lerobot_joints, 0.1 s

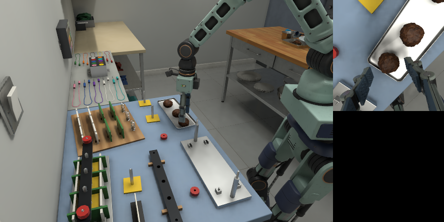R joints -9 38 -18 106 18 38 -5, 511 -50 63, 1 -1 -100, -26 -97 0, 66. Torso joints 438. Base. Camera 556 768 586, 3 -85 -53, -100 -4 1
{"j1.pos": -8.6, "j2.pos": 38.2, "j3.pos": -18.4, "j4.pos": 106.0, "j5.pos": 17.9, "j6.pos": 38.3, "j7.pos": -5.3, "grip.pos": 48, "t1.pos": 438.5, "forward.pos": 0.0, "left.pos": 0.0, "turn_left.pos": 0.0}

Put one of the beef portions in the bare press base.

{"j1.pos": -8.2, "j2.pos": 38.6, "j3.pos": -18.1, "j4.pos": 105.8, "j5.pos": 18.2, "j6.pos": 38.1, "j7.pos": -5.4, "grip.pos": 48, "t1.pos": 438.4, "forward.pos": 0.0, "left.pos": 0.0, "turn_left.pos": 0.0}
